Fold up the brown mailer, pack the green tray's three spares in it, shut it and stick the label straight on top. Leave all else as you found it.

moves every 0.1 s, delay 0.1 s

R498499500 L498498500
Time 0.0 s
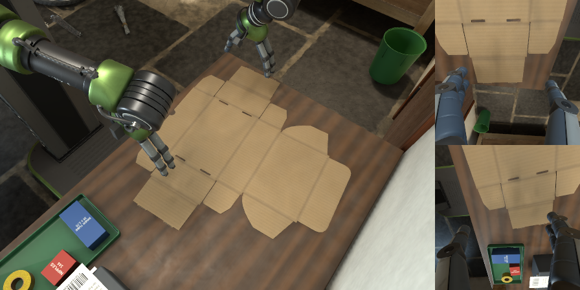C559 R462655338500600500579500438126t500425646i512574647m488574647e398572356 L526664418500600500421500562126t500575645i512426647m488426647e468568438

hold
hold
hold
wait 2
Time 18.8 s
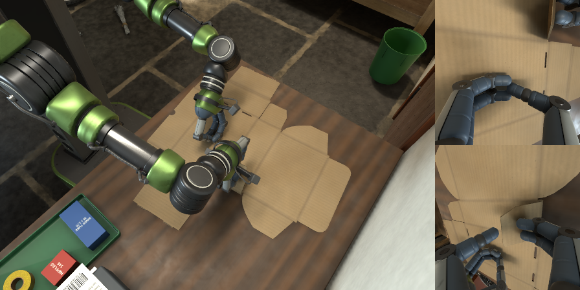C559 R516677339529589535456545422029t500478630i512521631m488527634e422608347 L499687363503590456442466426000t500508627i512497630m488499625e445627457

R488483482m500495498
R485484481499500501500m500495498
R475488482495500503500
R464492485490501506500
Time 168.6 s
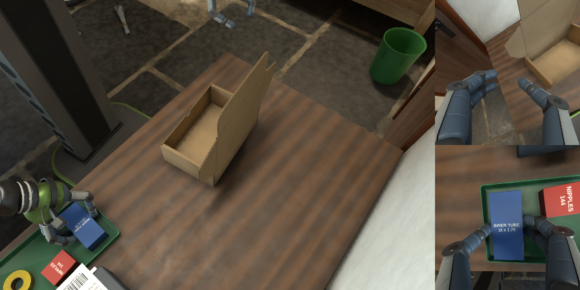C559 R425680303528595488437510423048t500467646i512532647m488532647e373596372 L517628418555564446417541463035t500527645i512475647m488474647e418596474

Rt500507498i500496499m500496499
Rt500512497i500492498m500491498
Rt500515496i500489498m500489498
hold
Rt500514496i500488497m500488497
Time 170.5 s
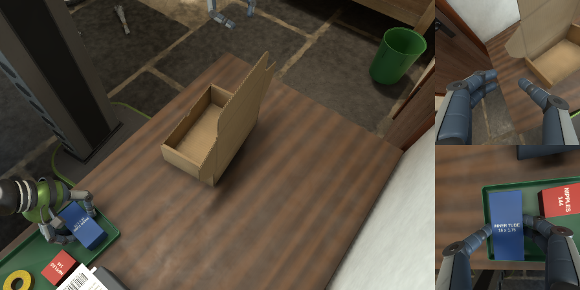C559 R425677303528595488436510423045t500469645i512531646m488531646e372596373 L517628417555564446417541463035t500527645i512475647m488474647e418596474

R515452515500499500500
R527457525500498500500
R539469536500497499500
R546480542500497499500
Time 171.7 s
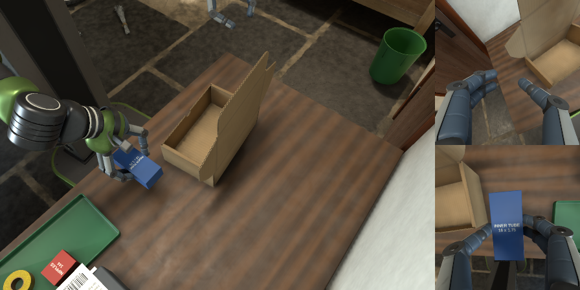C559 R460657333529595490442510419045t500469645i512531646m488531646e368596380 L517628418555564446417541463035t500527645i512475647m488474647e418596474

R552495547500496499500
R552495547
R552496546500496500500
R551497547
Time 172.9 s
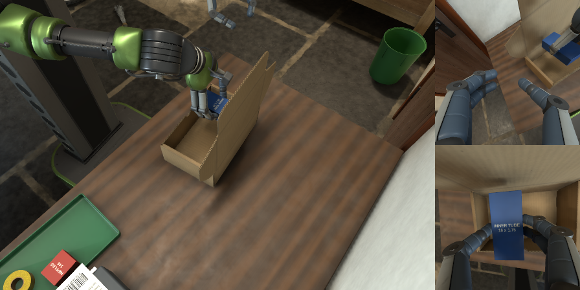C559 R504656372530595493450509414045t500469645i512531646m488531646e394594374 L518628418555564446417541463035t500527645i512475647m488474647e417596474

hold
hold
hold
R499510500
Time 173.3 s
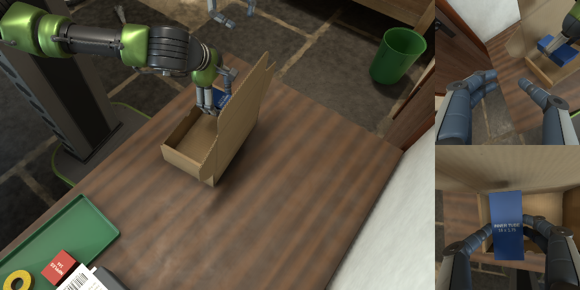C559 R506656374530595493451510414045t500469645i512531646m488531646e396593374 L517628418555564446417541463035t500527645i512475647m488474647e417596474

R499522500500499500500
R498536500
R499543500
R498546500
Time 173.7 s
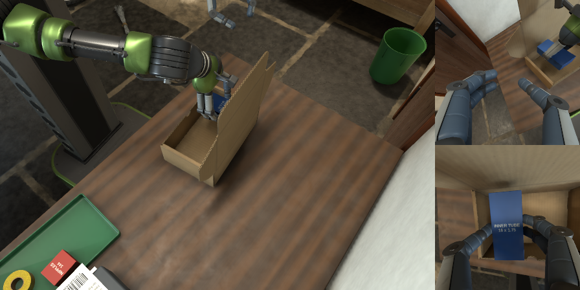C559 R506663374530595494451510413045t500469645i512531646m488531646e397593374 L517628418555564446417541463035t500527645i512475647m488474647e417596474

R498544500
R499537500
R499528500t500510498i500491498m500491498
R499517500t500503500i500497500m500497500
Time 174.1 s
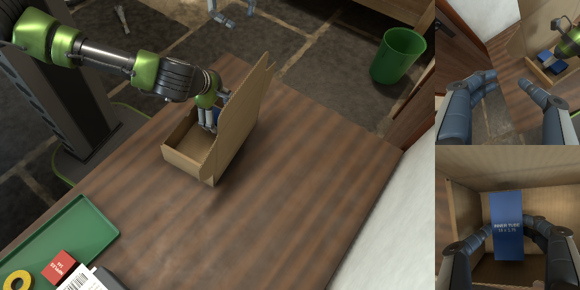C559 R506676374530595494451510413045t500469645i512531646m488531646e401591373 L518628418555564446417541463035t500527645i512475647m488474647e418596474

Rt500499500i500501500m500501500
Rt500498500i500502500m500502500
Rt500497500i500503500m500503500
Rt500497500i500504500m500504500
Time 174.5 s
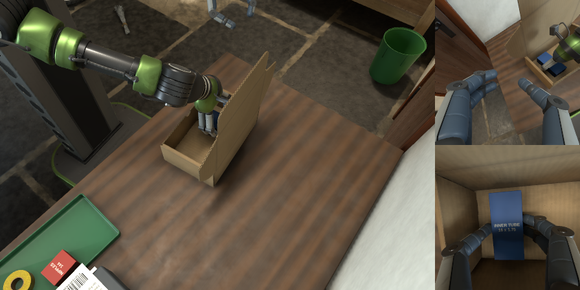C559 R506680374530595494451510413049t500466645i512533647m488533647e404590373 L518628418555564446417541463035t500527645i512475647m488474647e417596474

Rt500495500i500504500m500504500
hold
hold
Rt500499500
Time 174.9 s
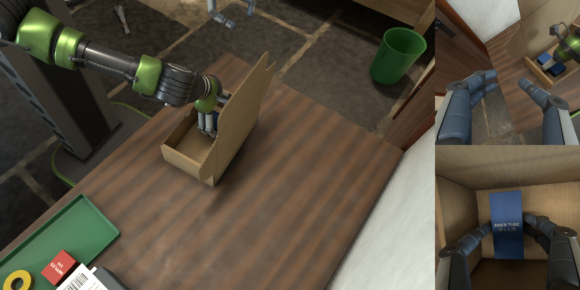C559 R506680374530595494451510413058t500462645i512537647m488537647e404590373 L518628418555564446417541463035t500527645i512475647m488474647e417596474

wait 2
R498489500
R498478500
R499463500
R497453498i500501500m500501500
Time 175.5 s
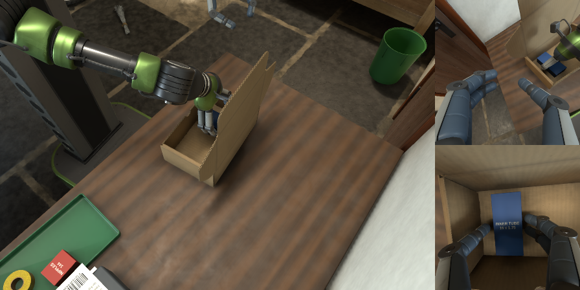C559 R506676374530595494451510413058t500461645i512537647m488537647e402591373 L518628418555564446417541463035t500527645i512475647m488474647e417596474

R489452489500501500500
R478458478499501500500t500499500i500502500m500502500
R466471466498502500500m500501500
R458482457497502500500t500498500m500502500
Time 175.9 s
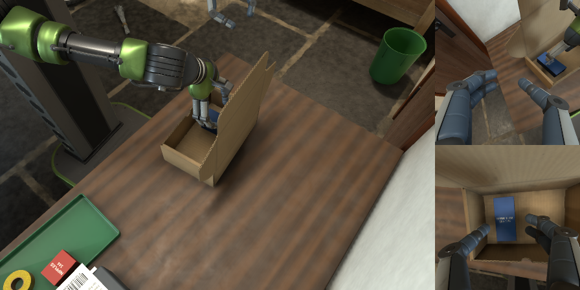C559 R503662370530595493451509413060t500461645i512538647m488538647e395593373 L518628418555564446417541463035t500527645i512475647m488474647e417596474

R453490452497502500500m500501500
R451494449497502500500i500501500m500502500
R450495449497502500500t500499500m500501500
R450496449497502500500t500499500i500502500m500501500
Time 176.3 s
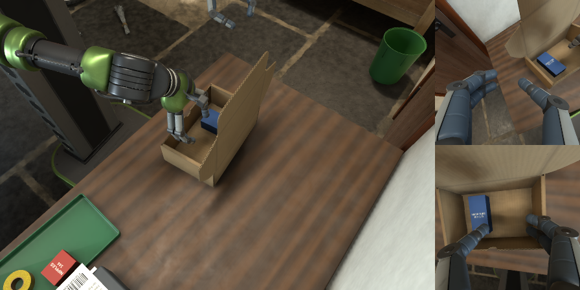C559 R489659356531595490449507414062t500460645i512539647m488539647e383596373 L517628418555564446417541463035t500527645i512475647m488474647e418596474

R450496449496502500500m500501500
R450498449496502500500t500498500i500502500m500502500
R450499449496502500500
R451501449497502500500
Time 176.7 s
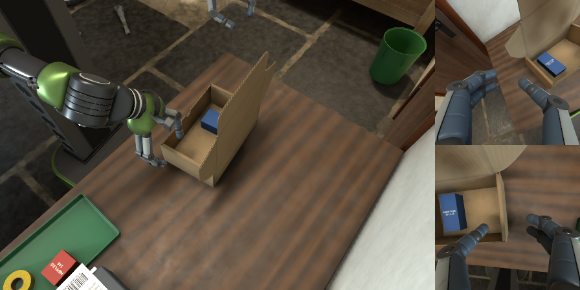C559 R474658340531594486447505415065t500458645i512540647m488541647e374596375 L517628418555564446417541463035t500527645i512475647m488474647e418596474

R451502449497502500500i500501500
R451504449497502500500t500499500i500502500m500501500
R450505449496502500500
R450506449496502500500t500498500m500502500
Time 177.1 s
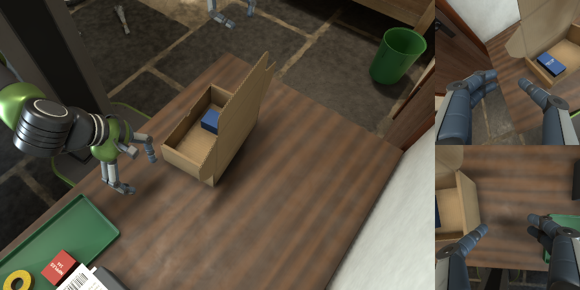C559 R459659324531594483446503416067t500457645i512542646m488541647e370596378 L517628418555564446417541463035t500527645i512475647m488474647e418596474

R450506450496502500500
R451506450496502500500i500501500m500502500
R451506449497503500500
R451506449497503500500t500499500i500502500
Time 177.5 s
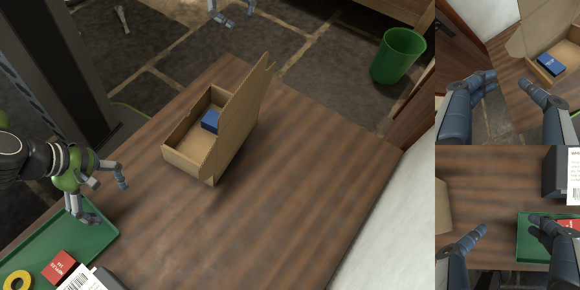C559 R444661308531593479444500417070t500456645i512543646m488543647e371596378 L517628418555564446417541463035t500527645i512475647m488474647e418596474

R450506449497503500500m500501500
R451505450496502500500t500498500m500501500
R454505453t500499500
R458504458497502501500m500501500
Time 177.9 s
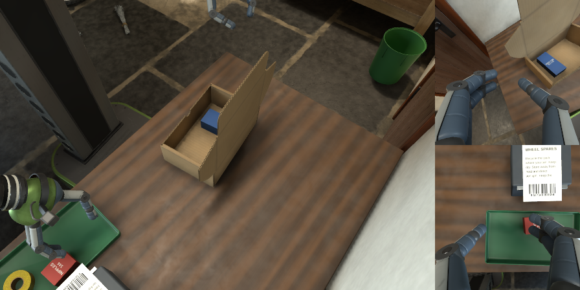C559 R429663292531592475442498418072t500455645i512544646m488544647e373596373 L517628418555564446417541463035t500527645i512475647m488474647e418596474

R466503466
R474502474498502501500
R483501484
hold
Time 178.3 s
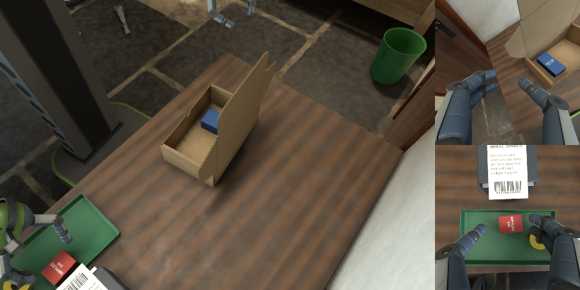C559 R418664281531591473441496419073t500454645i512544646m488544647e373596366 L517628417555564446417541463035t500527645i512475647m488474647e418596474

hold
hold
hold
R500508501
R500517501
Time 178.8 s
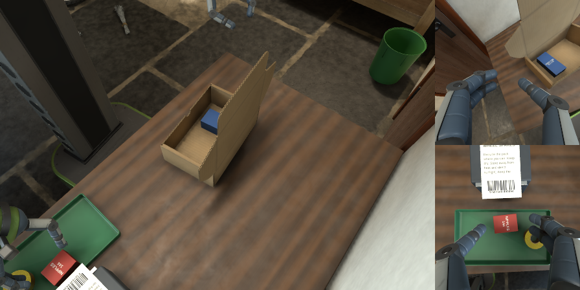C559 R417664280530591472441495420073t500454645i512544646m488544647e373595364 L517628418555564446417541463035t500527645i512475647m488474647e418596474

R500527502
R500533502
R500533503
R500530502
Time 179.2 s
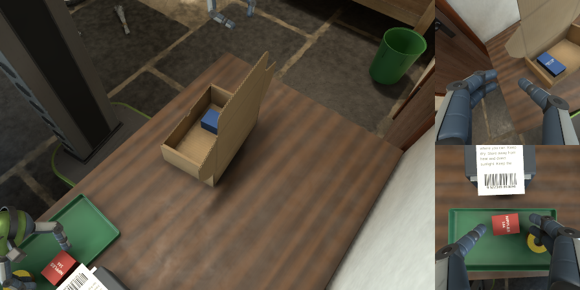C559 R417671280530591472441495420073t500454645i512544646m488544647e374595363 L517628418555564446417541463035t500527645i512475647m488474647e418596474

R499526502
R499521501
R499514501
R499508501500501500500
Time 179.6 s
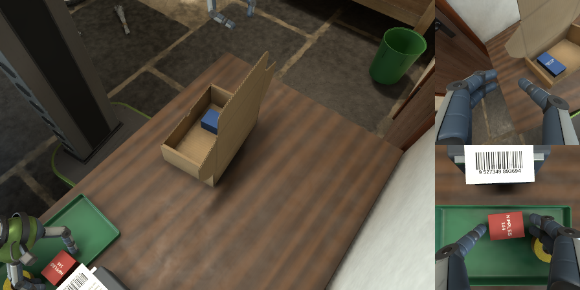C559 R417680280530591472441495420073t500454645i512544646m488544647e374595360 L517628418555564446417541463035t500527645i512475647m488474647e418596474

hold
Rt500505500i500496500m500496500
Ri500495500m500495500
Rt500505500i500495500m500495500
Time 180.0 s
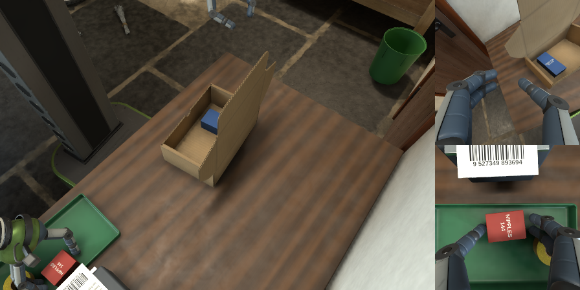C559 R417682280530591472440495420071t500455645i512544646m488544647e374595359 L517628417555564446417541463035t500527645i512475647m488474647e418596474

Rt500505500i500495500m500495500
Rt500505500i500495500m500495500
Rt500500501i500495500m500495500
Rt500498500i500495500m500495500
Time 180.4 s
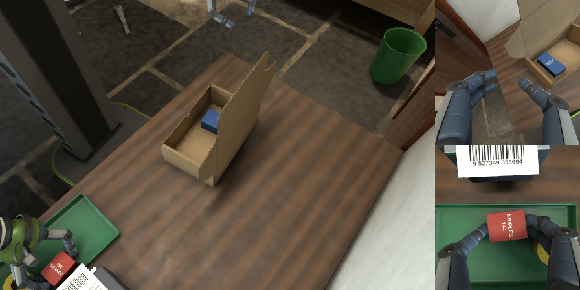C559 R417682280530591472440495420059t500461645i512537647m488538647e374595359 L517628418555564446417541463035t500527645i512475647m488474647e418596474

Rt500504500i500498500m500498500
Rt500512498i500496499m500496499
R500499501t500517497i500492499m500492499
Ri500490498m500490498
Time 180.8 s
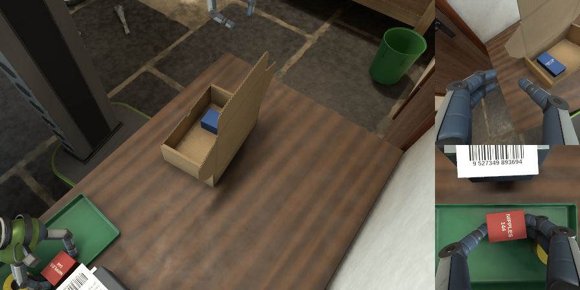C559 R417682280530591472440495420057t500462646i512536647m488536647e374595359 L517628418555564446417541463035t500527645i512475647m488474647e418596474

Rt500515497i500487498m500487498
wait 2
R499489501i500488498
R500477501
R501461502
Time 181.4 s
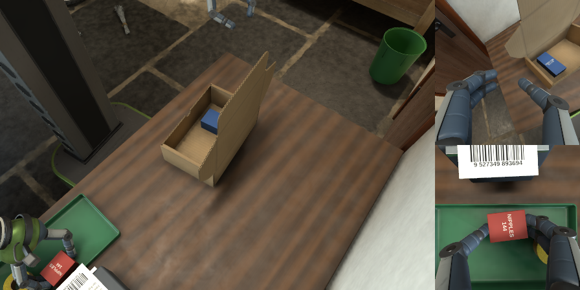C559 R417681280530591472440495420055t500464645i512536646m488536647e374595359 L517628417555564446417541463035t500527645i512475647m488474647e418596474

R505451506
R516450515
R528457527500499500500
R540470536
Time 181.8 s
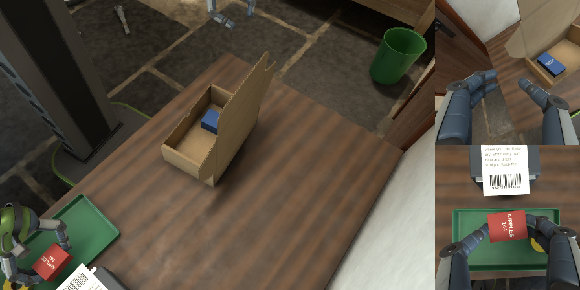C559 R420667282530591472440495420055t500464645i512536646m488536647e374596365 L517628417555564446417541463035t500527645i512475647m488474647e418596474

R547481542500498499500
R551489546
R552492547500498499500
R552493547
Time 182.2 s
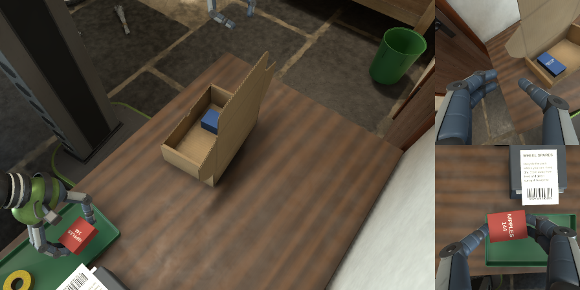C559 R434661295530591472441495419055t500464645i512536646m488536647e373596373 L517628418555564446417541463035t500527645i512475647m488474647e418596474

R552494548500498499500
R553494547
R553494548500498499500
R553494547
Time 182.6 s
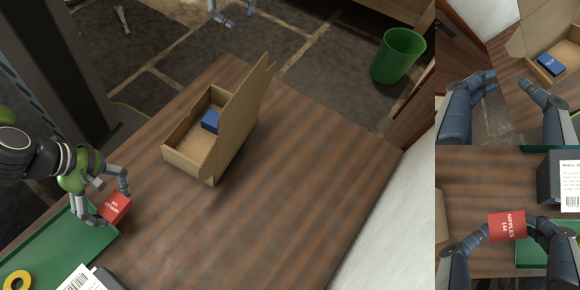C559 R450660309530591473442495419055t500464645i512536646m488536647e371596377 L517628418555564446417541463035t500527645i512475647m488474647e418596474

R552494547500498499500
R552494547
R552494547500498499500
R552496547
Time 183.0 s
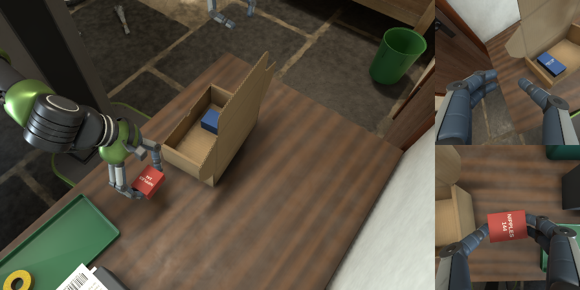C559 R467658323531591473443495418055t500464645i512536646m488536647e371596377 L517628418555564446417541463035t500527645i512475647m488474647e418596474

R553497547500498500500
R553498548
R552500547501498500500
R549500544501498499500
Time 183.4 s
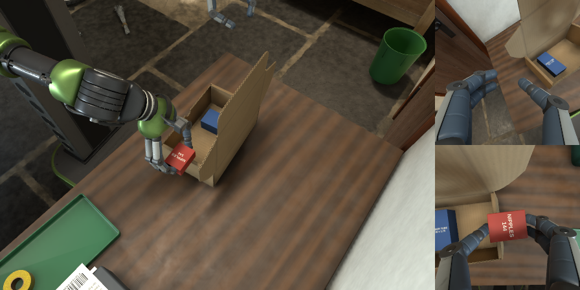C559 R483658337531591473445494417055t500464645i512536646m488536647e377596374 L517628418555564446417541463035t500527645i512475647m488474647e418596474

R544500540
R535500533
R526499525500499499500
R516499516
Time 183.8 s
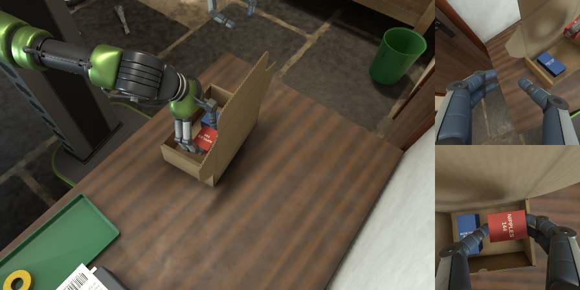C559 R497658349532591474446495416055t500464645i512536646m488536647e387595373 L518628418555564446417541463035t500527645i512475647m488474647e418596474

hold
R502499503
hold
hold
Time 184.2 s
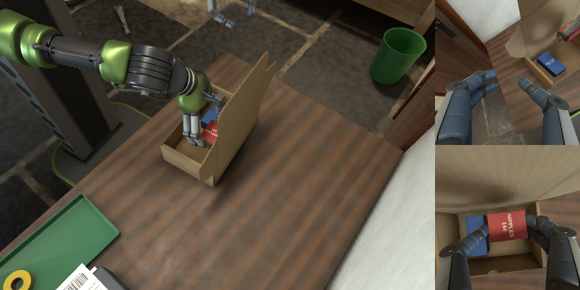C559 R500658352532591474446495416055t500464645i512536646m488536647e390594373 L517628418555564446417541463035t500527645i512475647m488474647e417596474

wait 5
R498510499
R498522499
R498535499
R499543499
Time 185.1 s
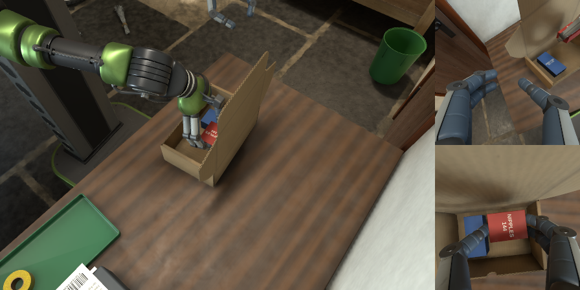C559 R500661352532591474446495416055t500464645i512536646m488536647e390594372 L517628418555564446417541463035t500527645i512475647m488474647e418596474

R499546499
R498545500
R498537500
R498528500t500511499i500491499m500491499
